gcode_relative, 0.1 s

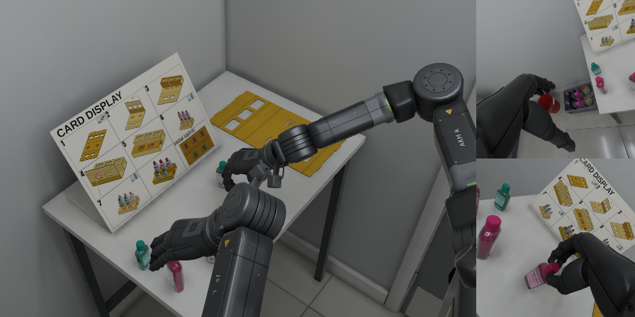R 538 -379 122, 13 0 -99, 99 0 13, 15, tips 16 31 124, 24 61 125, 6 59 125, -10 43 56, -22 41 51. L 502 -42 313, 0 0 -100, -100 0 0, 96, tips 15 12 123, 21 -106 124, 4 -106 125, -13 -107 122, -28 -104 102. Base. Camera 273 405 1074, 23 -66 -71, -95 -32 0

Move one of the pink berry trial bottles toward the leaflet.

T1 G91 G1 X0.0 Y0.0 Z0.0 A0.0 B0.0 C0.0 S13.7
T1 M100 (thumb) 0.0 -4.0 0.0
T1 M100 (index) 0.0 2.1 0.0
T1 M100 (middle) 0.0 2.0 0.1
